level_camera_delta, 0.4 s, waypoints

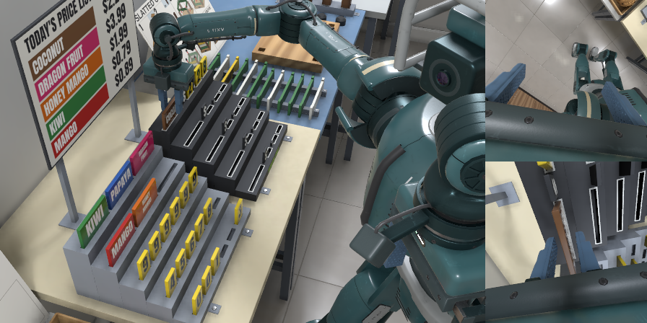R -164 829 1124, 0 100 0, 95 0 -31, 28. L 182 482 327, 0 100 0, -21 0 98, 110. Base. Camera 1025, 1 67 74, 100 -1 0

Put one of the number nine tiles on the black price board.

R503464490500500500500 L500500500 B500500500
